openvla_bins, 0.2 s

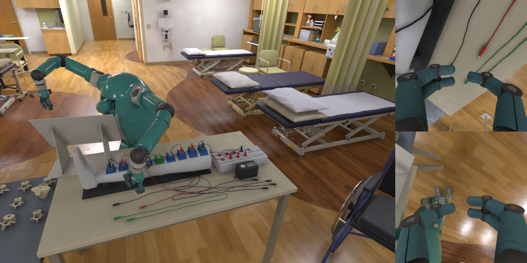R -1010 -151 1563, 0 87 49, -78 -31 54, 19, tips 0 -18 130, 12 17 131, -12 18 130. L -308 273 1107, -26 74 62, 71 58 -39, 19, tips 0 19 129, 12 -18 130, -12 -18 130. Base. Camera 912, 2 -87 -49

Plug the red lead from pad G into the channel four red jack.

128 128 128 128 128 128 38 128 128 128 128 128 128 128 128 128 131 151 133 104 168 129 40 128 128 128 128 128 128 128 128 128 128 128 128
